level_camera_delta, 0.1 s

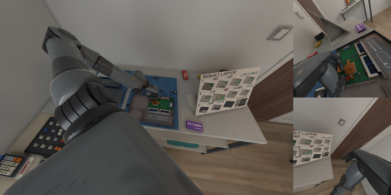R 555 233 108, 0 100 0, 74 0 68, 96, tips 17 -13 122, 29 106 123, 6 107 125, -18 107 121. L 44 613 428, -4 100 -7, -99 -4 -14, 4, tips 17 -32 107, 25 -61 109, 6 -44 74, -13 -40 66. Base. Head 48 55. Camera 662, 0 82 58, 100 0 0

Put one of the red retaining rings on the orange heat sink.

R500500500 L497500499501481502502t500501500i500499500m500500500r500500500 E500500
